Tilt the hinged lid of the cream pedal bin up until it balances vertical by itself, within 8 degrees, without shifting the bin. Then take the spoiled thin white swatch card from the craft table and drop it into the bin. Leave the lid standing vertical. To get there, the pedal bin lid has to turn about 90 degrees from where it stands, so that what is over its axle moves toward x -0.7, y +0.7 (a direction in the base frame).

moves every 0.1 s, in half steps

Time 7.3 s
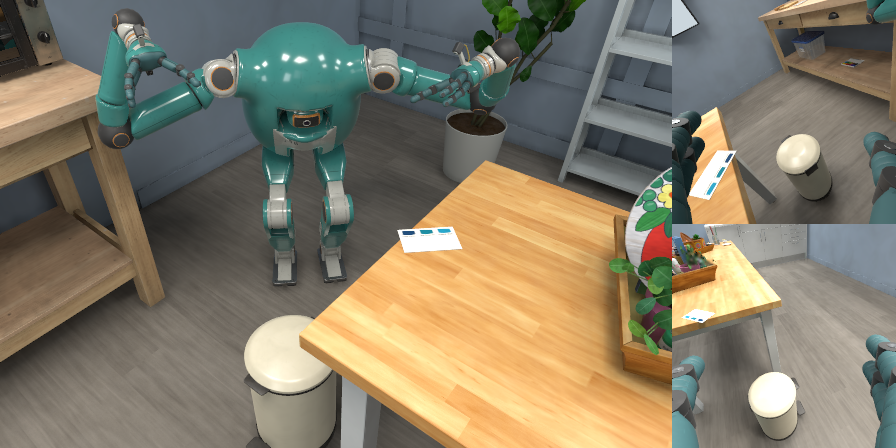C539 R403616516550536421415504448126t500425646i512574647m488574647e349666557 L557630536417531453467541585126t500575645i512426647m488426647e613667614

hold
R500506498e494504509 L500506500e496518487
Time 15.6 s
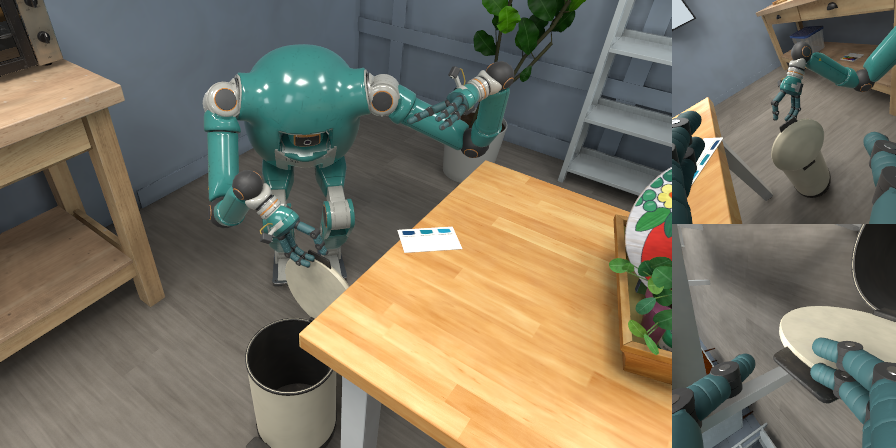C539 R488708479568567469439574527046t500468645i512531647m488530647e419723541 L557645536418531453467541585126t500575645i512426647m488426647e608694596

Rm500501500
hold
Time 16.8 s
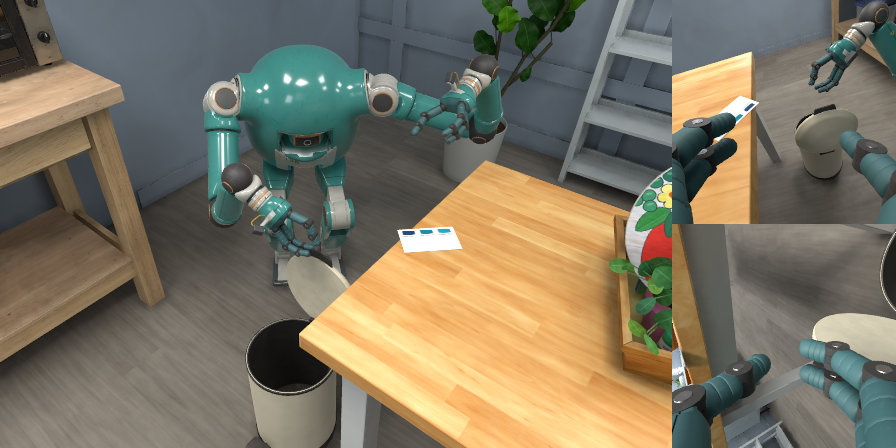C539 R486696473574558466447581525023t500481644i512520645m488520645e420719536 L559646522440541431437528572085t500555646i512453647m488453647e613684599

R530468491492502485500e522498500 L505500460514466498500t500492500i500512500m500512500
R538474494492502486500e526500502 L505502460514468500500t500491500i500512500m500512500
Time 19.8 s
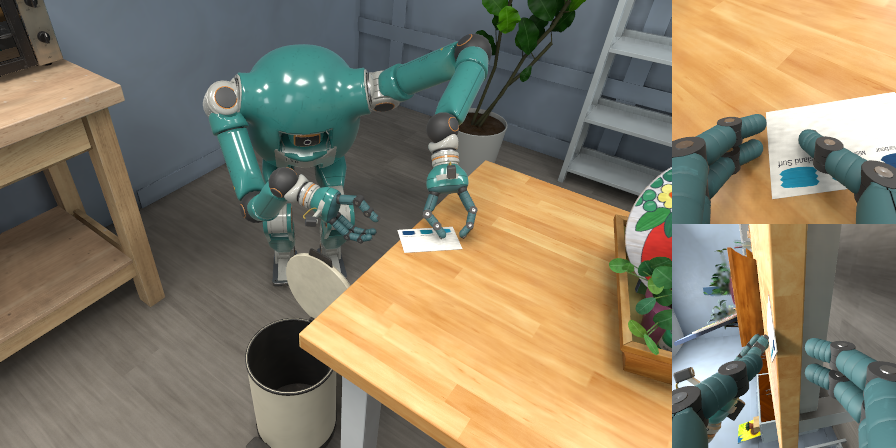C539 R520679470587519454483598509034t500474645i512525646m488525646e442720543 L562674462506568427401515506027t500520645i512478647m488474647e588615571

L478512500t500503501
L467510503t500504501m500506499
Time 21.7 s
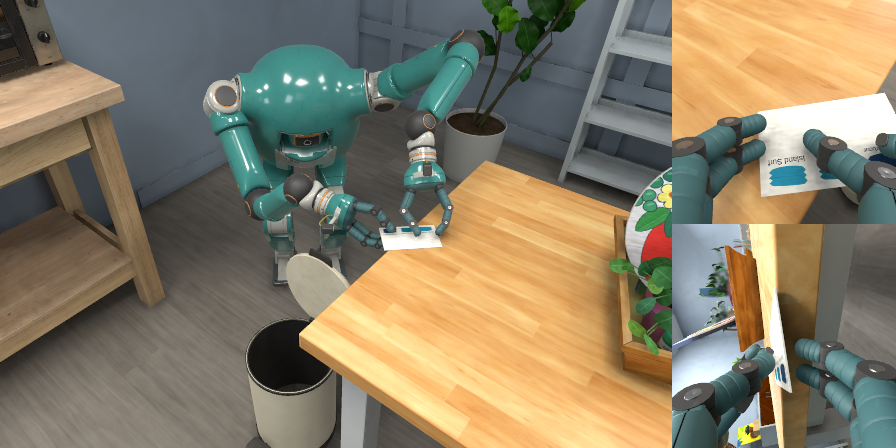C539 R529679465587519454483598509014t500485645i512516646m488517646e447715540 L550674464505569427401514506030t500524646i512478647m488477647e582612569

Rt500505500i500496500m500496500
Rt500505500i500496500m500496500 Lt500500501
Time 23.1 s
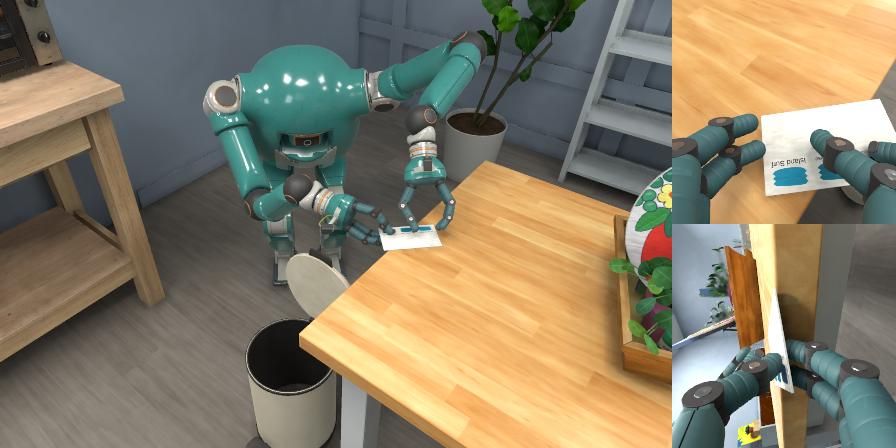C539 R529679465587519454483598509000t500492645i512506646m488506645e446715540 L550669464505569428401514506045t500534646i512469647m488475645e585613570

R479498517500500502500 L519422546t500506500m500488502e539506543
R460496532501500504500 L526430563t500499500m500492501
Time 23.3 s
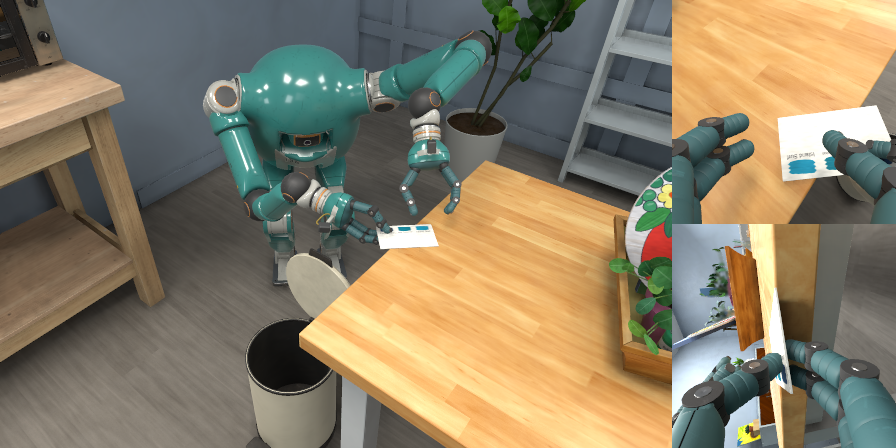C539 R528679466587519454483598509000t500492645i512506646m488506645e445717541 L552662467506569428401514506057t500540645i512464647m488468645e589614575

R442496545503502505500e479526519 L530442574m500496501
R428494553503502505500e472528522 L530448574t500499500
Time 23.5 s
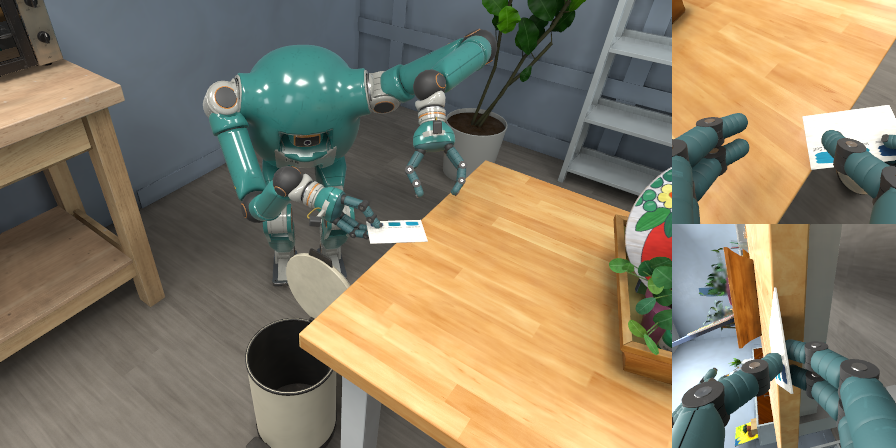C539 R521678471586522454481598510000t500492645i512506646m488506646e443719543 L556654477506569428401514506059t500539645i512463647m488463646e595616581

R420494555505502507500e465526516 L527454569502500500500
R410500541507502509500e455520504 L520466552
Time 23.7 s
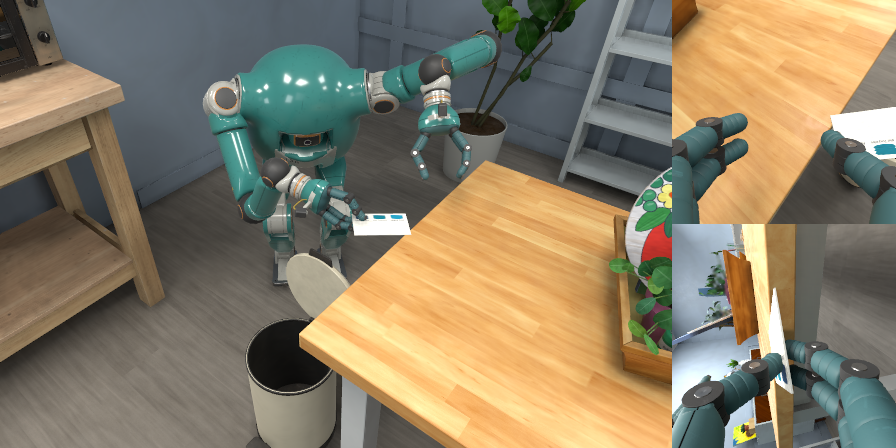C539 R512678477585524453479597512000t500492645i512506646m488506646e439722545 L559648485505569428401514506059t500539645i512463647m488463647e599619587

R403506522507502509500e448514497 L513478533
R401514499507502509500e443508490 L506490515
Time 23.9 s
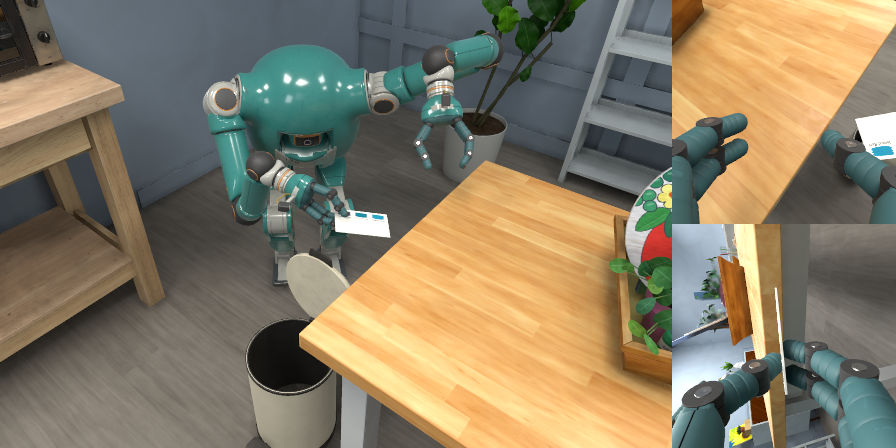C539 R501678480583528453476596515000t500492645i512506646m488506646e433724545 L560645489505569428401514506059t500539645i512463647m488463647e602621589

R402516481507502509500e440500484
R409522464506502511500e442494482
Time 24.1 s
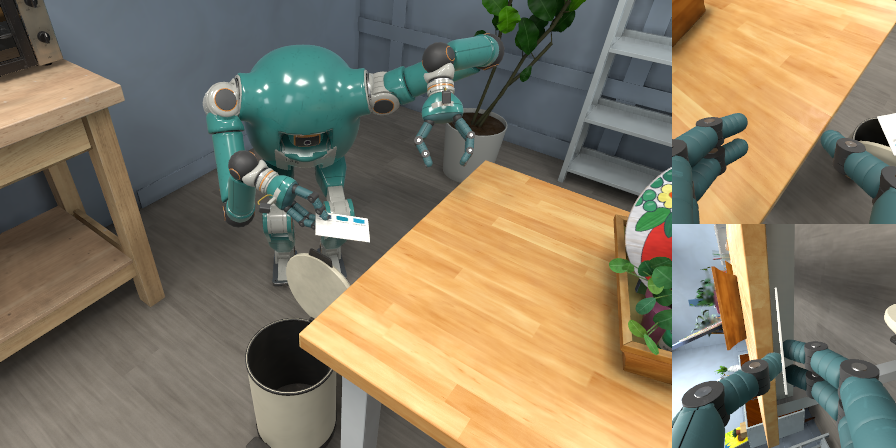C539 R493680479582531453473595517000t500492645i512506646m488506646e427725543 L560645489506569428401514506059t500539645i512463647m488463647e602621590

R412526455506502511500e446492483
R421536452506504511500e449494489
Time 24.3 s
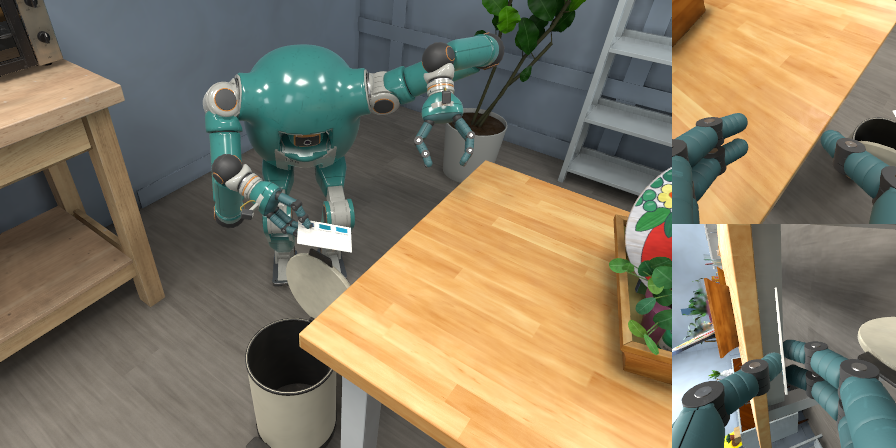C539 R480683473580537453469593520000t500492645i512506646m488506646e421724541 L560645489506569428401514506059t500539645i512463647m488463647e602621590

R428550455506504511500e454500498
R438566461508504512500e460508509
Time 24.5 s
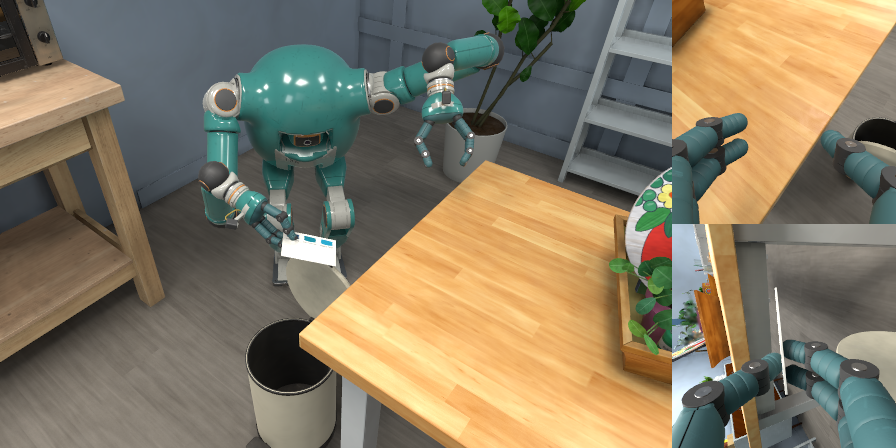C539 R472688468578541453465591522000t500492645i512506646m488506646e416723541 L560645489506569428401514506059t500539645i512463647m488463647e602621590

R449582467508504512500e467514517 L502500500
R464588476508504512500m500493497e476518524
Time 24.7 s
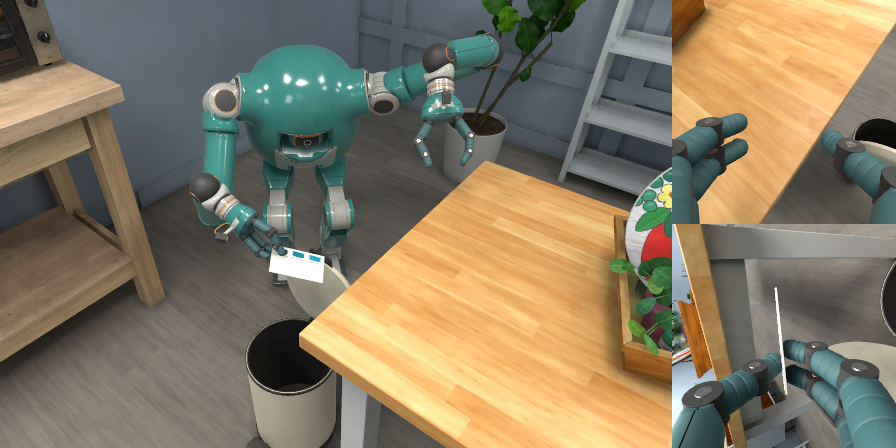C539 R466697465575546453462589526000t500492645i512506646m488506646e412725543 L560645489506569428401514506059t500539645i512463647m488463647e602621590

R473596481508506514500e483520530 L500500500
R482600487508506514500e488520533
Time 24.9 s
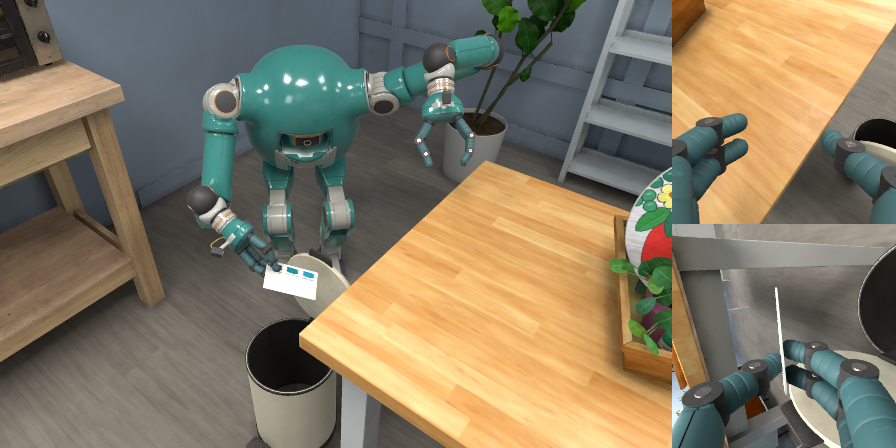C539 R463708462572551453458586529000t500492645i512506646m488506645e410727546 L561645489506569428401514506059t500539645i512463647m488463647e602621590

R489600492506504511500e494520534
R496600497506504511500e498520534
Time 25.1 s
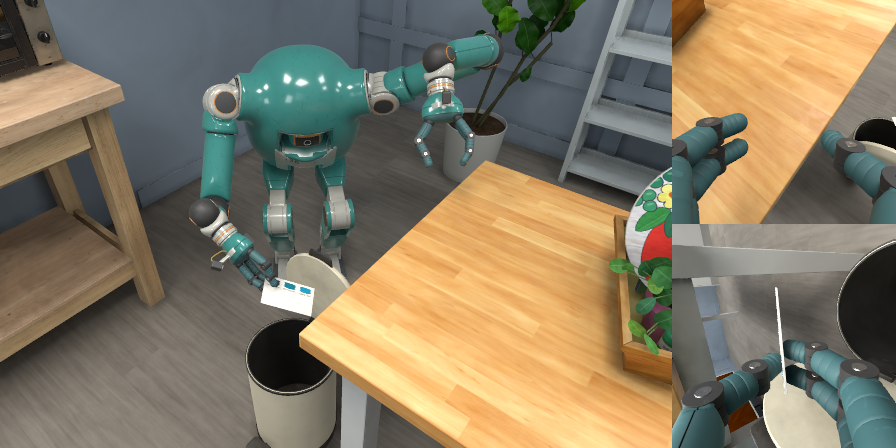C539 R461719462569555454455583532000t500492645i512506646m488506645e409729550 L560645489506569428401514506059t500539645i512463647m488463647e602621590

R498602498506504511500e501520533
R500602498507504509500e503518529
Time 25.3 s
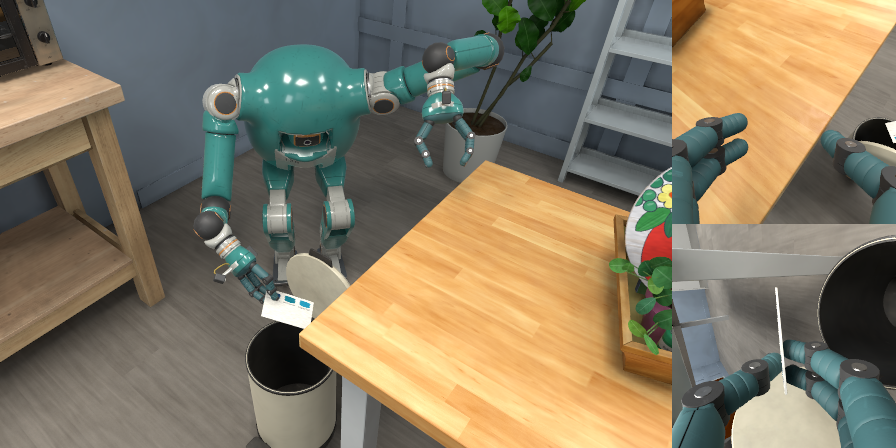C539 R461731461566559454452581535000t500492645i512506646m488506645e409731553 L560645489506569428401514506059t500539645i512463647m488463647e602621590

R502602500507504509500e506516525
R502600500506504511500e507512521
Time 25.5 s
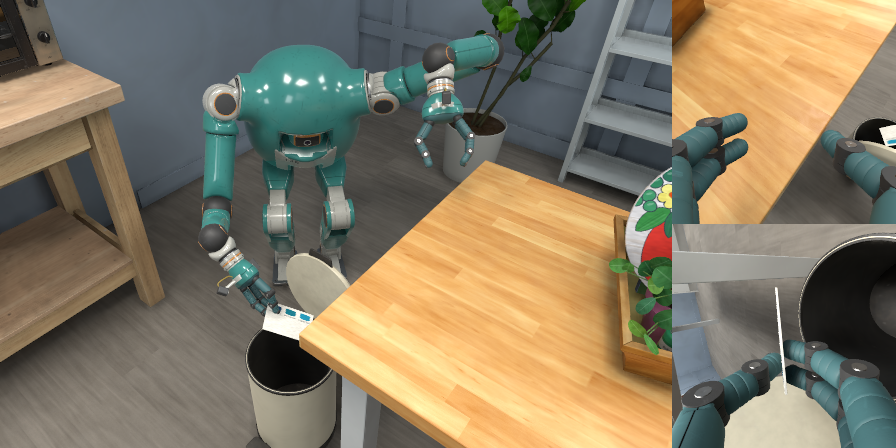C539 R461739461564562455450579537000t500492645i512506646m488506645e409733556 L560645489506569428401514506059t500539645i512463647m488463647e602621590

R502598500506504511500e507508517
R502590500507504509500e508506514
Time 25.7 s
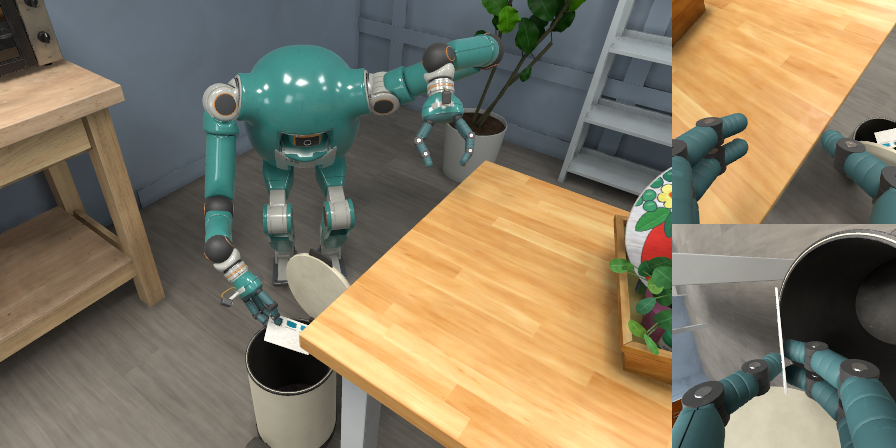C539 R461753461560566455447575540000t500492645i512506646m488506645e410734558 L560645489506569428401514506059t500539645i512463647m488463647e602621590

R502576500505502509500e509506510
R500552500503502507500
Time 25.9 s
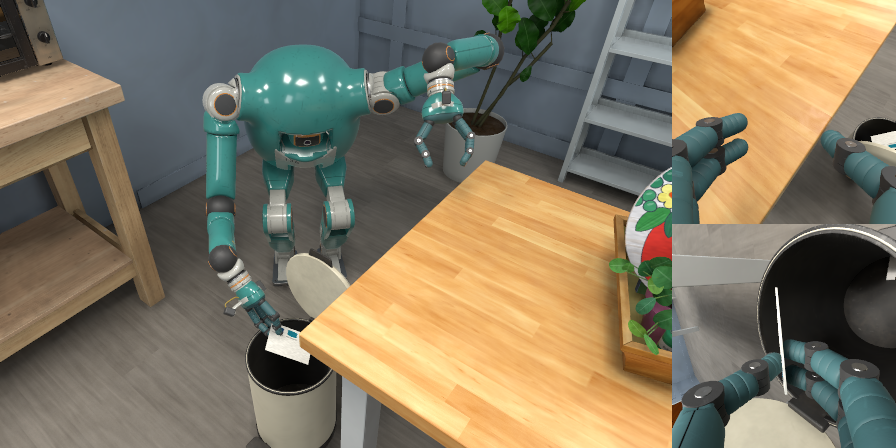C539 R461760461558569456446573542000t500492645i512506646m488506645e411735559 L560645489506569428401514506059t500539645i512463647m488463647e602621590

R500530500
R500514500
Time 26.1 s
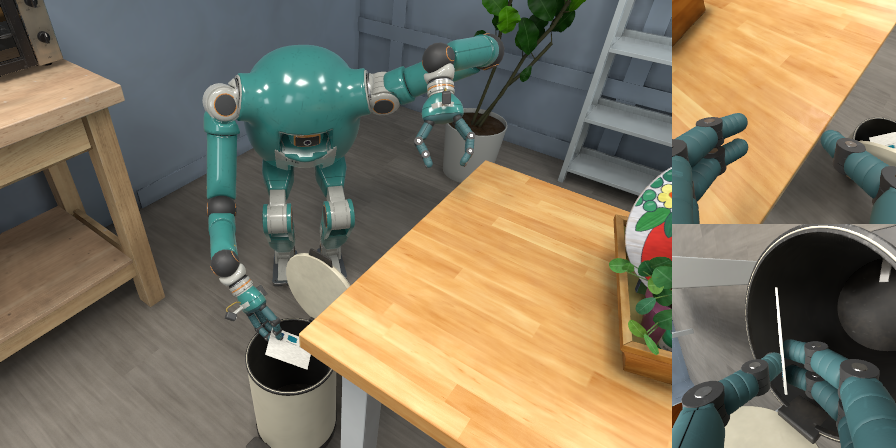C539 R461765461556570456444571543000t500492645i512506646m488506645e411735560 L560645489506569428401514506059t500539645i512463647m488463647e602621590

R500504500502500500500
hold
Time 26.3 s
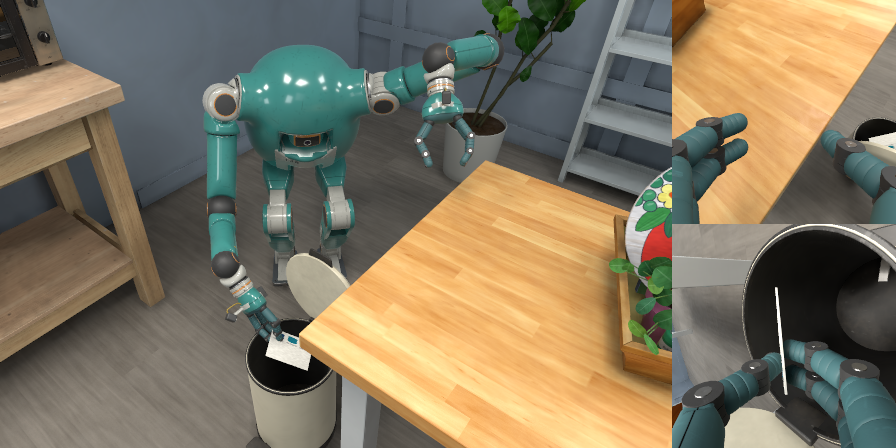C539 R461766462556571457444571543000t500492645i512506646m488506645e411735559 L560645489506569428401514506059t500539645i512463647m488463647e602621590

hold
Rt500506497i500495498m500495497
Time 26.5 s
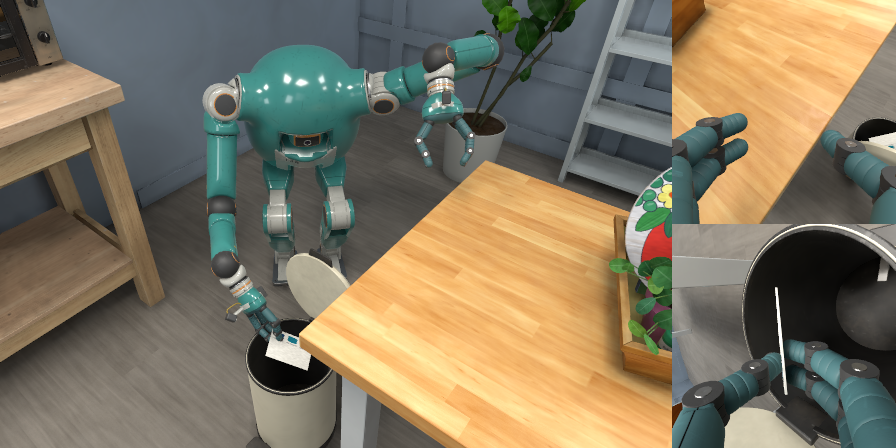C539 R461766461556571457444571543000t500492645i512506646m488506645e411735559 L560645489506569428401514506059t500539645i512463647m488463647e602621590

R500498500t500502499i500498499m500498499
R500496500t500499500i500501500m500501500
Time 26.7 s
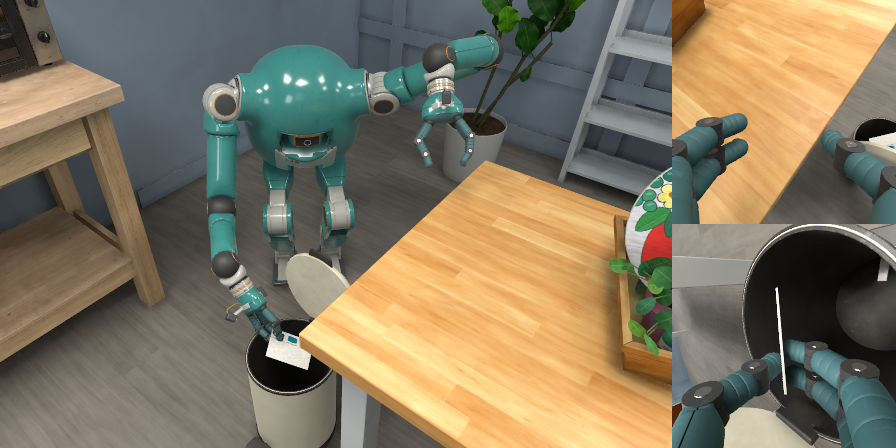C539 R461766461556571457444571543000t500491645i512506646m488506645e411735559 L560645489506569428401514506059t500539645i512463647m488463647e602621590

R500496500t500498500i500502500m500502500
R500496500t500497500i500504500m500504500
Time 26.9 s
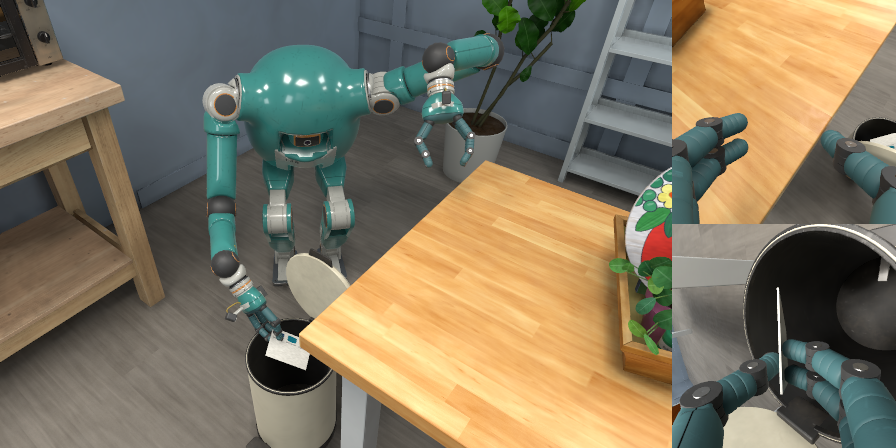C539 R461766461556571457444571543000t500490645i512507646m488507645e411735559 L560645489506569428401514506059t500539645i512463647m488463647e602621590

R500496500t500496500i500505500m500505500
R500496500t500488500i500513500m500513501
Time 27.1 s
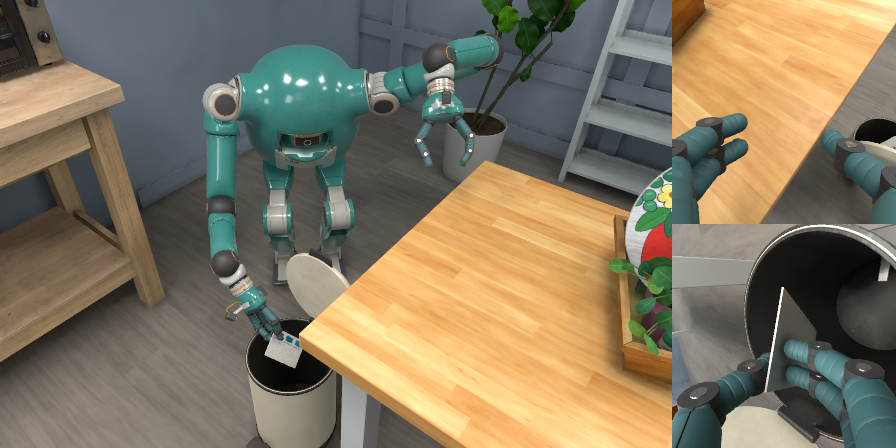C539 R461765461556571457444571543003t500488645i512508646m488509645e411735559 L560645489506569428401514506059t500539645i512463647m488463647e602621590

R500494500t500480500i500521500m500520501
R500480500t500474500i500527501m500526501
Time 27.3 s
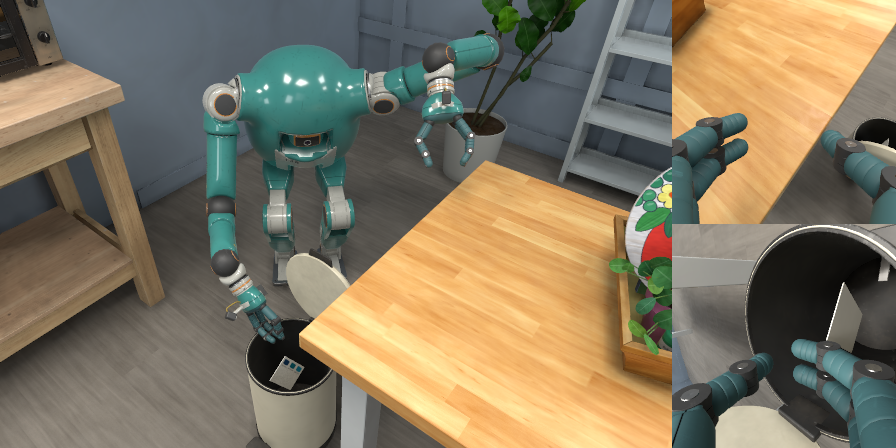C539 R461765461556571457444571543015t500483645i512514646m488515646e411735559 L560645489506569428401514506059t500539645i512463647m488463647e602621590

R500464500t500479500i500523500m500523500
R498442502i500515500m500515500
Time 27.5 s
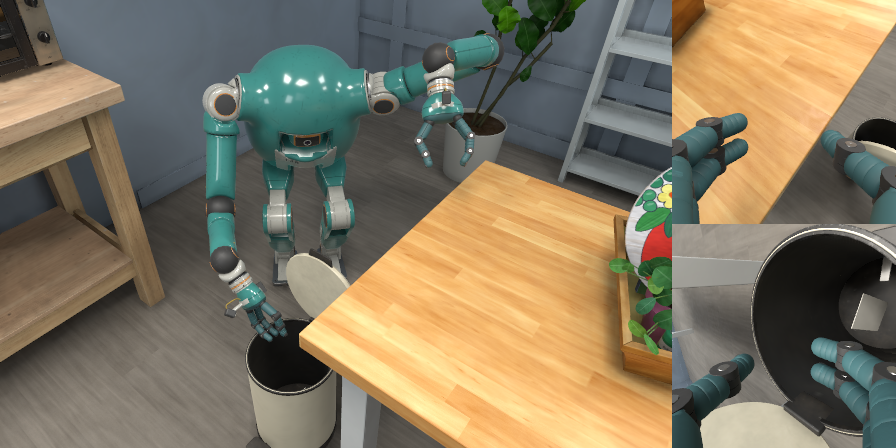C539 R461761461556571457444571543053t500464645i512534647m488533647e411734558 L560645489506569428401514506059t500539645i512463647m488463647e602621590

R493424507e496494489
R477418516e489496494
